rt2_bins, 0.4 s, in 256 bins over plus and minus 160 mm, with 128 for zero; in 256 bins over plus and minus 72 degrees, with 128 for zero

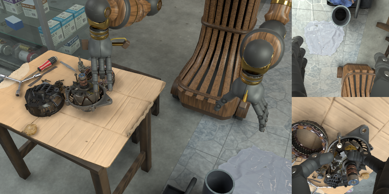R 656 -238 630, 6 -4 -100, 79 61 2, 22, tips 0 -21 129, 23 100 132, 0 19 131, -23 103 129. L 579 237 577, 0 0 -100, 0 -100 0, 126, tips 0 76 145, 23 -74 147, 0 -74 147, -23 -74 147. Camera 1271 288 1242, -64 -37 -68, -48 88 -2

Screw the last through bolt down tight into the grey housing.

0 126 124 133 130 124 124 216 128 129 127 128 127 129 128 126 127 128 128 128 128 128 128 128 128 128 0 128 128 128 128 128 128 128 128 128 128 128 128
